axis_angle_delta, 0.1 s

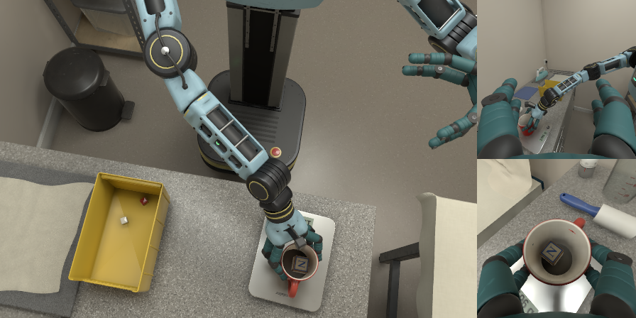R 630 185 84, 56 42 -71, 60 -80 1, 68, tips 19 -41 131, 19 43 131, -19 42 131, -19 -40 131. L 385 313 432, 36 -93 -7, -93 -35 -5, 112, tips 19 66 131, 19 -66 131, -19 -66 131, -19 66 131. Camera 726 76 1057, -30 -6 -95, -18 98 0

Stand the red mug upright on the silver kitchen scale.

right position: 0.0 0.0 0.0; rotation: -0.79 -0.58 -0.19 0.1; gripper: 5.3; thumb: 0.0 1.2 0.0; index: 0.0 -1.8 -0.1; middle: 0.0 -1.9 -0.2; ring: 0.0 1.8 -0.2
left position: 0.0 0.0 0.0; rotation: 0.72 -0.69 -0.06 0.1
